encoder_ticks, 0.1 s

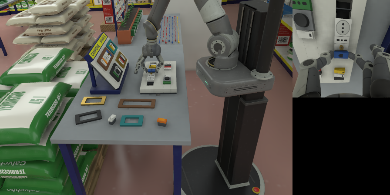R joints 45 25 -5 125 0 32 -51, 353 -340 67, 6 -3 -100, 97 -24 6, 39, tips 0 -33 175, 30 95 176, 0 29 178, -30 95 176. Torso joints 821. Base. Camera 567 1040 773, -10 -83 -55, -98 16 -7
2563,2333,1987,3465,2045,2409,1468,39,0,-33,175,30,95,176,0,29,178,-30,95,176,821,0,0,2048

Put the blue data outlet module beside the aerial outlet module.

2578,2345,1997,3450,2051,2428,1448,25,0,-31,175,30,94,177,0,27,177,-30,94,176,821,0,0,2048
